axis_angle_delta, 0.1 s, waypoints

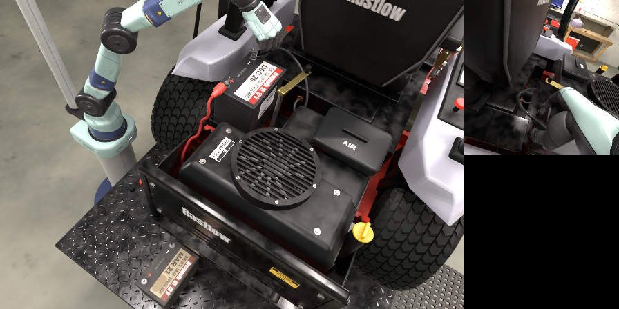R 562 273 1335, -4 31 -95, 99 -12 -8, 18, tips 15 24 125, 15 70 125, 7 44 72, -10 38 68, -21 39 59. Camera 859 -480 1929, -23 50 -83, 84 54 9

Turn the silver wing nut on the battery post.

position: -0.5 -2.8 2.0; rotation: -0.23 -0.12 0.97 12.9; gripper: 1.7; thumb: 0.0 -0.1 0.0; index: 0.0 -0.1 0.0; middle: 0.0 0.0 0.2; ring: 0.0 0.0 0.0; little: 0.0 0.0 0.1
